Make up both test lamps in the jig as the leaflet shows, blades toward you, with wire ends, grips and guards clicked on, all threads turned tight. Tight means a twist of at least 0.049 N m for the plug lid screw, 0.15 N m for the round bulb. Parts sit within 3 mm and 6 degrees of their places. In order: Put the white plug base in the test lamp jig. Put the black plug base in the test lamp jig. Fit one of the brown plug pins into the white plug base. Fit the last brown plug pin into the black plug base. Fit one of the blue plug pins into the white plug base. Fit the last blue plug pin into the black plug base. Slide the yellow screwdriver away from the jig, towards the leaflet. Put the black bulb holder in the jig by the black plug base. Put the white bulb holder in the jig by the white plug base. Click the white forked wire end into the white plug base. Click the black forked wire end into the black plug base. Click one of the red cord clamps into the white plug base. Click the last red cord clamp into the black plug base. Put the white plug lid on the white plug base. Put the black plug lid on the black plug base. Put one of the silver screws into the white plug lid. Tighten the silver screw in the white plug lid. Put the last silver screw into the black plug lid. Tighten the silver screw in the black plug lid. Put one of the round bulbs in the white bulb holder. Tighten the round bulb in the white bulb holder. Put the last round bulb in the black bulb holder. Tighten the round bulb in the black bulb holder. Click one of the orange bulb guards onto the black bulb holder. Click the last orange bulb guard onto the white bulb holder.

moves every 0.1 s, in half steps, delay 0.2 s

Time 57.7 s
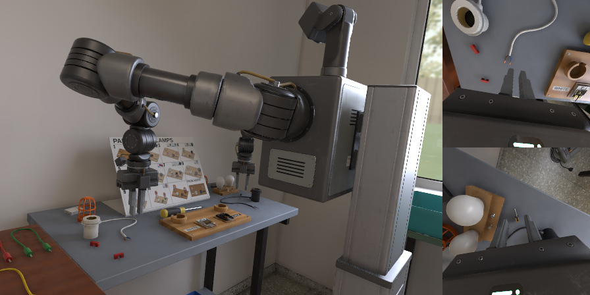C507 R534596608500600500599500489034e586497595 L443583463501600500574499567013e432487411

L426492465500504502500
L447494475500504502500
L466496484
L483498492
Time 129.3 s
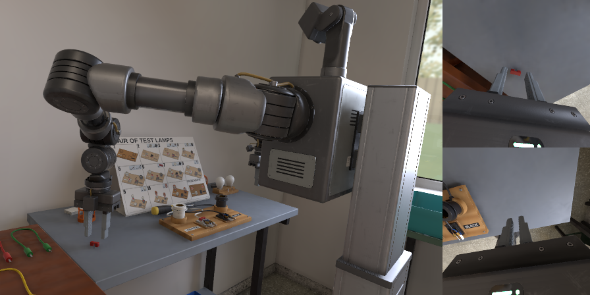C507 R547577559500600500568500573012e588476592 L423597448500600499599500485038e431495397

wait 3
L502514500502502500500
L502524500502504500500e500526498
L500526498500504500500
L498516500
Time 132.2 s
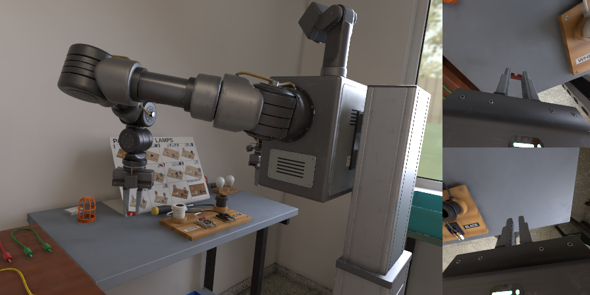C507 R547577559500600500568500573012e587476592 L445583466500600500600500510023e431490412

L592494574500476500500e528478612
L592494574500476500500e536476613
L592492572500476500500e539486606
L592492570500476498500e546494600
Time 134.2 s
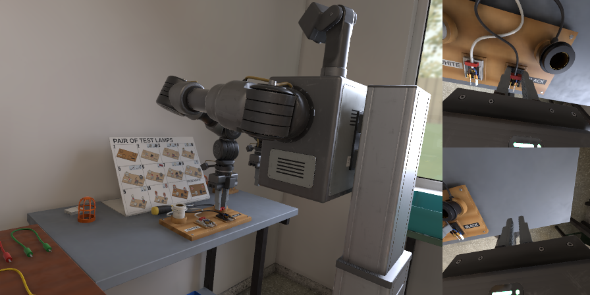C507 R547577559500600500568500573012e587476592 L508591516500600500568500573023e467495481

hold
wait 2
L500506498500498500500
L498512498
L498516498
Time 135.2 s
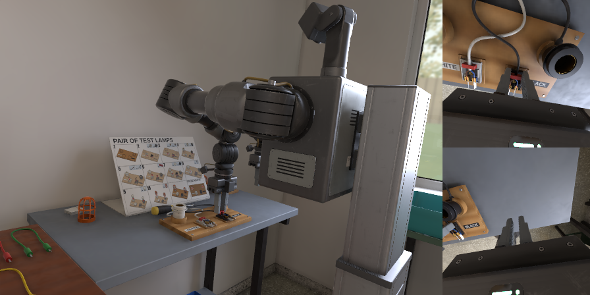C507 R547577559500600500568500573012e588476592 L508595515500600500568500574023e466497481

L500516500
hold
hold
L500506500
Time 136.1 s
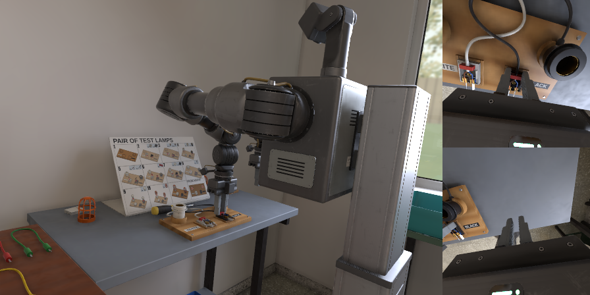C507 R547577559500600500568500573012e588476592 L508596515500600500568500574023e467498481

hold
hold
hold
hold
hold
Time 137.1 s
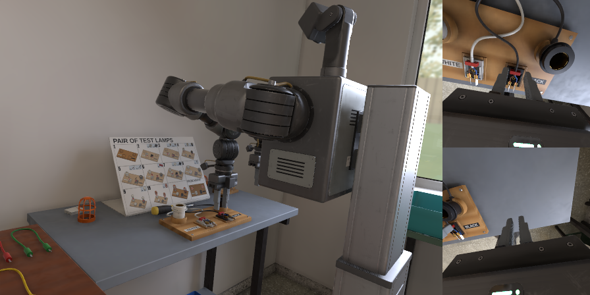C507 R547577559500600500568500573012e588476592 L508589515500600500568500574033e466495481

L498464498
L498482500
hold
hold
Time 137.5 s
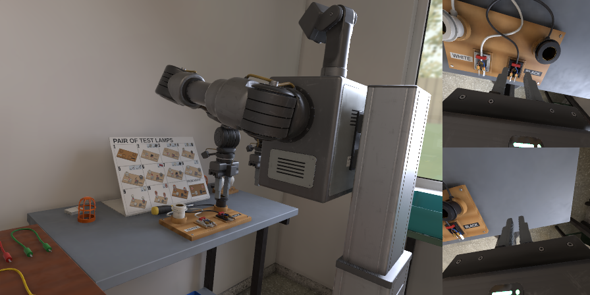C507 R547577559500600500568500573012e588476592 L508580515500600500567500574033e466487479

hold
B500500496
B500500483
B500500466
R504500502 L504500502 B500500450
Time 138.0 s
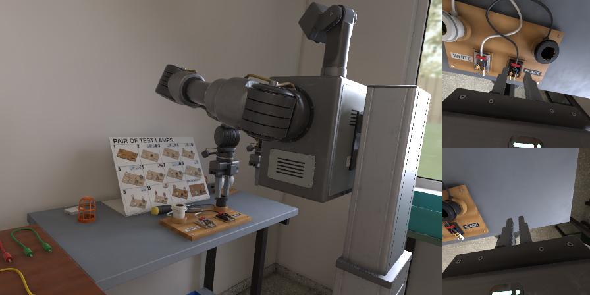C507 R548577559500600500569500573012e588476592 L509579516500600500568500573033e466486480

R506500503 L506500503 B500500439
R506500501 B500500433
B500500431
B500500437
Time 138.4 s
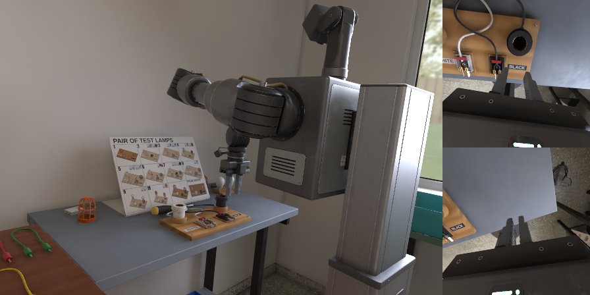C507 R566577563500600500579500562012e607476590 L521580526500600500578500562033e472486495

B500500446
B500500461
R496500500 B500500477
hold
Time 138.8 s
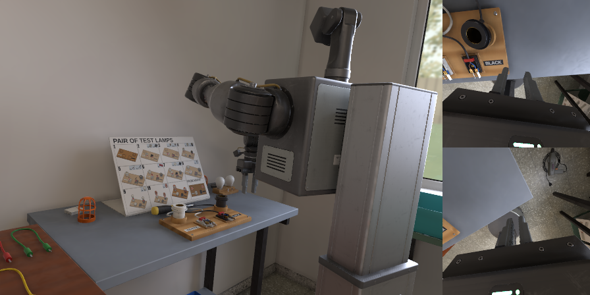C507 R587577564500600500588500547012e634476583 L536579536500600500588500547033e483486514

R494500499 Le502494500
L496500498
hold
hold
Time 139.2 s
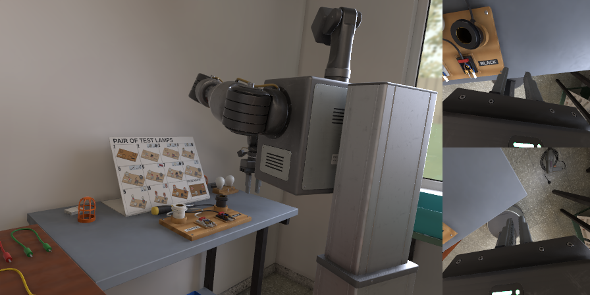C507 R590577564500600500589500545012e640476580 L538579537500600500589500545033e486486518

hold
hold
hold
L479486493500504500523
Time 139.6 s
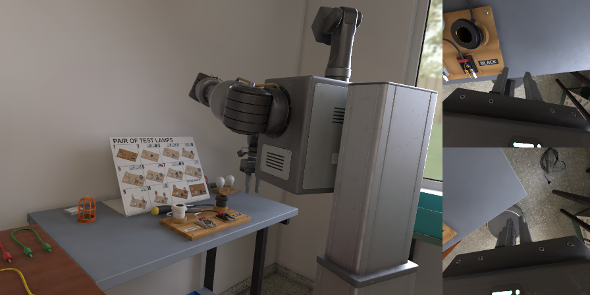C507 R590577564500600500589500545012e639476581 L538580537500600500589500545033e486486518

L456474484500506500500
L425476474500510500500
L403488466500514500500
L388494462500516500500
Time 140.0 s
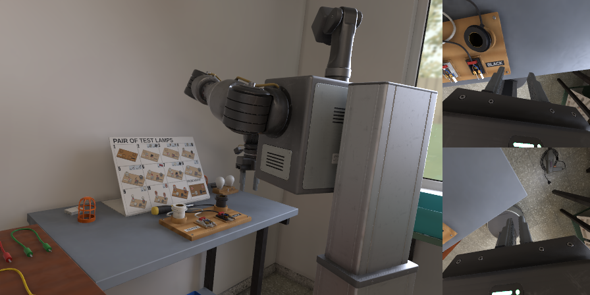C507 R590577564500600500589500545012e639476581 L533576535500600500590500543055e482483516

L388498462500516500500
L388500462500516500500e410492432
L390500462500518500500e411490424
L390500462500516500500e419494421
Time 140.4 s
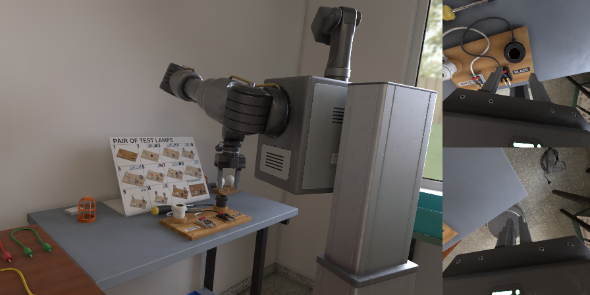C507 R590577564500600500589500545012e639476581 L511575527500600500595500533056e463481506

L388500462498516500500
L388500462498516502500
L390500462500516502500
L390500462500516500500
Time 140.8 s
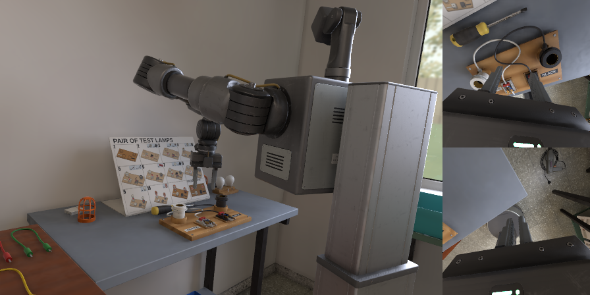C507 R590577564500600500589500545012e639476581 L486575519500600500598500520056e442480485

L390500462500516500500e447500407
L388500462500516500500e457498410
L388500462500516502500
L390498462500516502500
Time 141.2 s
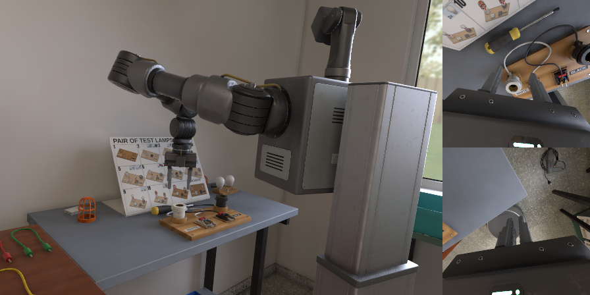C507 R590577564500600500589500545012e639476581 L466575512501600500599499510056e433481471

L390498462500516502500
L390500464500516500500
L390500464500516500500
L390500462500516502500e489502444
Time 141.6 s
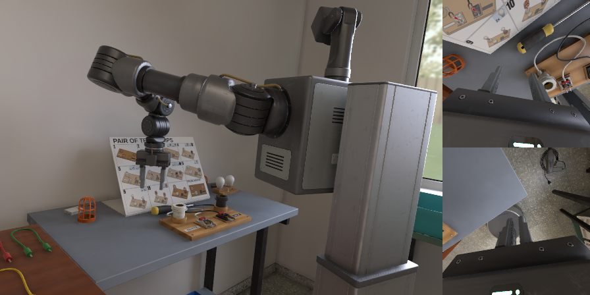C507 R590577564500600500589500545012e639476581 L444575505500600500600500499056e426482454

L388500462500516502500e492500451
L390500464500516502500e495502463
L388500462500516500500e496506471
L387498468500518500500e498504486
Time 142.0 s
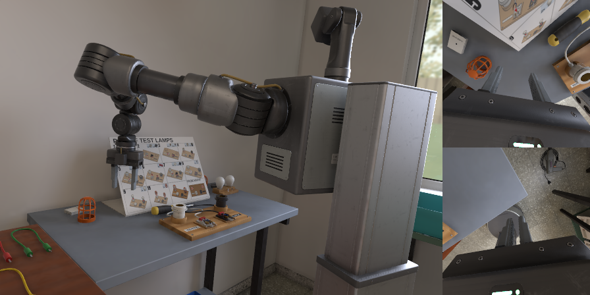C507 R590577564500600500589500545012e639476581 L422575497500600500599500488056e424483442

L388500476500518502500e500504504
L389500500500516502500e503510539
L396502525500516502500e509520576
L413520552500516502500
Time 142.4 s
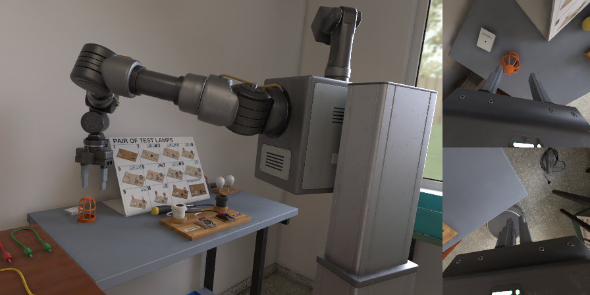C507 R590577564500600501589500545012e639476581 L399575491501600500597499476056e423484439

L435544567500516502500
L461568558500518502500
L479580536500518502500e525580578
L492574515502516502500e515574540
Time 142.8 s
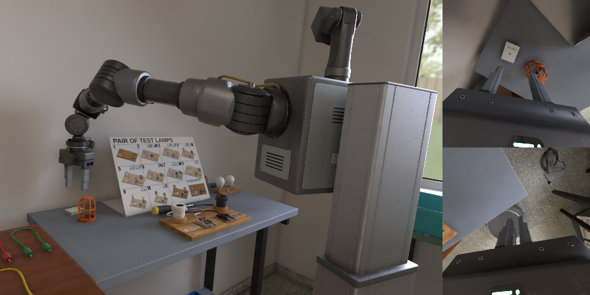C507 R590577564500600501589500545012e639476581 L382581500501600500594499466056e426491458

L497560508502516500500e513556526
L500540504502514500500e507532511
L502526502500510500500
L500512502500504502500
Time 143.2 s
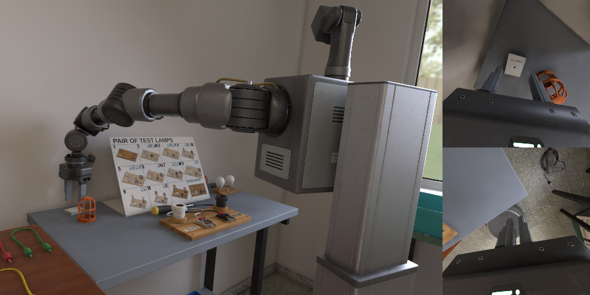C507 R590577564500600501589500545012e639476581 L380594503501600500589499455056e431504470

L500508500
hold
L500502500
hold
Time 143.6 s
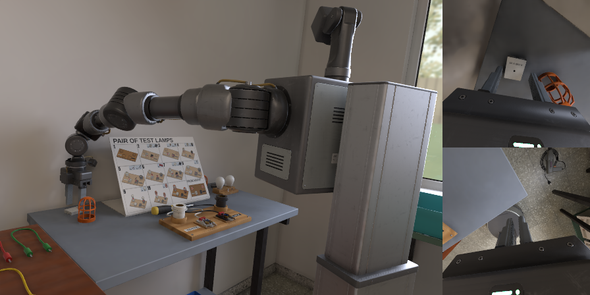C507 R590577564500600500589500545012e639476581 L381597504500600500588500452056e431507471

hold
hold
hold
L498510504
L495520507
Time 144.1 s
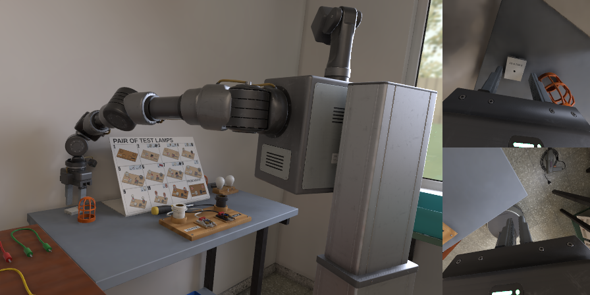C507 R590577564500600500589500545012e639476581 L381597504500600500588500453056e431508471

L497524508
L500518504
L500510500
L500506498
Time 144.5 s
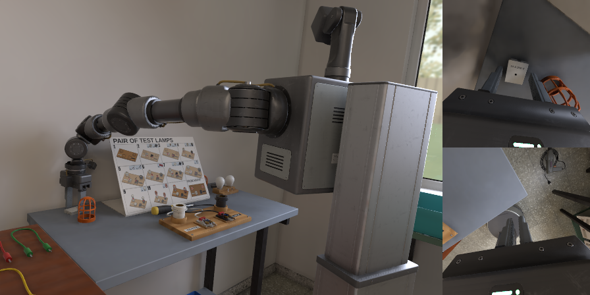C507 R590577564500600500589500545012e639476581 L380600505500600500588500452056e434512474

L500504498
hold
hold
hold
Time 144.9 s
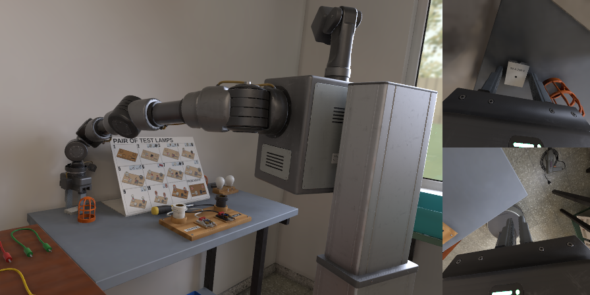C507 R590577564500600500589500545012e639476581 L380602505500600500588500452056e434513475

L500498500500500500460
L500498500500500500460
L500500500500500500460
L500500500500500500460
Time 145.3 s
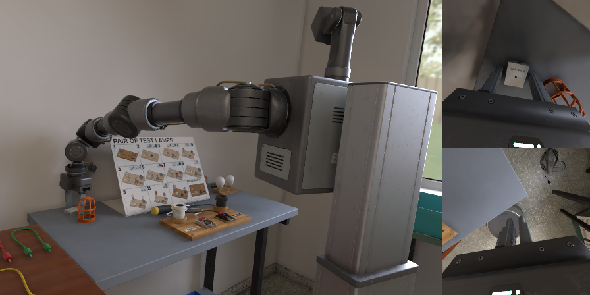C507 R590577564500600500589500545012e639476581 L380602505500600500588500453052e434513475

L500496500
L500474498500494500500
L502444496500488500500
L509416489500482500500
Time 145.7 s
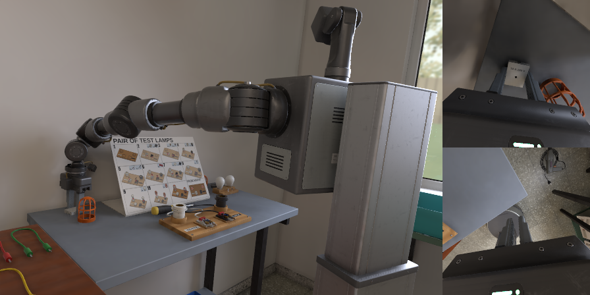C507 R590577564500600500589500545012e639476581 L380602505500600500588500452039e434513475

L519400476500476498500
L534406456500474498500
L552426438500474498500
L574450437500474500500e470456365
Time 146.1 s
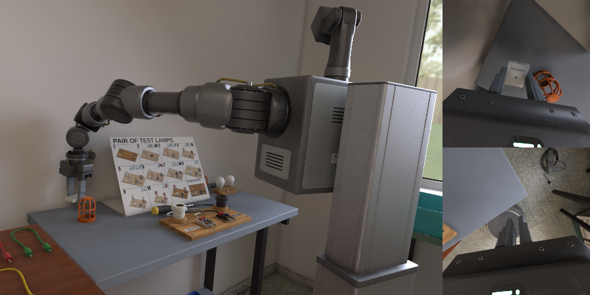C507 R590577564500600500589500545012e639476581 L381587503500600500593500463039e429500466

L591470447500472498500e484470387
L607484465498472498500e492480416
L615494484498472498500e497488445
L621498497498472498500e499490472
